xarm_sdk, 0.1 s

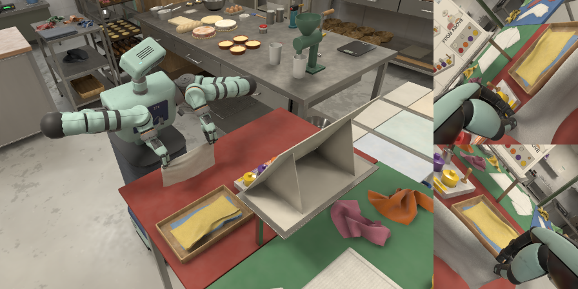R 466 -113 1005, 1 1 -100, 100 0 1, 0, tips 13 34 104, 18 45 105, 3 46 104. L 467 102 1006, 0 0 -100, -100 1 0, 0, tips 14 -37 102, 18 -48 104, 3 -45 104. Base. Camera 1369 -454 1828, -66 43 -62, 59 80 -7
right.set_servo_cartesian([466.4, -112.9, 1004.9, 179.7, -0.3, 89.9])
right.set_gripper_position(0)
right.move_thumb(12.8, 34.2, 103.7)
right.move_index(18.2, 44.9, 105.0)
right.move_middle(3.1, 46.4, 104.4)
left.set_servo_cartesian([466.9, 102.2, 1005.7, 180.0, 0.2, -90.4])
left.set_gripper_position(0)
left.move_thumb(13.8, -36.6, 102.3)
left.move_index(17.5, -48.3, 104.5)
left.move_middle(3.3, -44.5, 104.4)
base.move(0.0, 0.0, 0.0)

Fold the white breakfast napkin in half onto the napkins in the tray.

right.set_servo_cartesian([466.6, -112.4, 1004.8, 179.7, -0.2, 89.9])
right.move_thumb(13.6, 42.1, 100.7)
right.move_index(17.5, 39.3, 102.9)
right.move_middle(3.2, 44.4, 103.5)
left.set_servo_cartesian([467.0, 102.9, 1005.6, 180.0, 0.0, -90.4])
left.move_thumb(14.1, -41.1, 100.5)
left.move_index(17.1, -44.3, 102.6)
left.move_middle(3.4, -43.0, 103.7)
base.move(0.9, -42.4, 0.0)
